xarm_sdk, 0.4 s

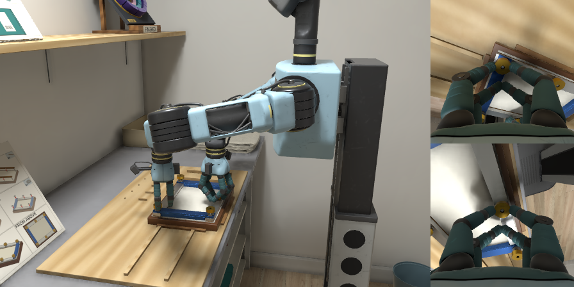R 297 13 885, 0 0 -100, -96 29 0, 18, tips 18 -17 130, 19 18 131, -19 4 127, -19 -6 127. L 434 103 890, 0 0 -100, 36 -93 0, 18, tips 19 18 130, 19 -17 131, -19 -5 127, -19 5 127. Base. Camera 56 1143 1403, 20 -94 -29, -98 -21 0
right.set_servo_cartesian([296.6, 12.8, 884.5, 179.7, 0.0, -107.1])
right.set_gripper_position(139)
right.move_thumb(18.0, -16.9, 130.5)
right.move_index(18.6, 17.6, 130.9)
right.move_middle(-18.6, 4.4, 127.1)
right.move_ring(-18.6, -5.9, 126.9)
left.set_servo_cartesian([433.7, 103.4, 889.9, -179.9, 0.1, 21.1])
left.set_gripper_position(139)
left.move_thumb(18.5, 17.9, 129.6)
left.move_index(18.6, -16.6, 130.7)
left.move_middle(-18.6, -5.0, 126.7)
left.move_ring(-18.6, 5.2, 126.6)
base.move(0.0, 0.0, 0.0)

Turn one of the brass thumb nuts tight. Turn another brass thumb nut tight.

right.set_servo_cartesian([308.0, 0.2, 884.9, 179.6, -0.2, -162.4])
right.set_gripper_position(25)
right.move_thumb(19.0, 4.2, 121.5)
right.move_index(17.6, -14.4, 113.9)
right.move_middle(-18.6, -14.6, 115.1)
right.move_ring(-18.6, 14.7, 114.3)
left.set_servo_cartesian([437.2, 120.6, 890.2, -180.2, 0.2, -38.9])
left.set_gripper_position(27)
left.move_thumb(18.5, -2.3, 120.6)
left.move_index(18.6, 16.9, 111.8)
left.move_middle(-18.6, 15.7, 113.0)
left.move_ring(-18.6, -15.8, 112.8)
base.move(0.0, -0.1, 0.0)
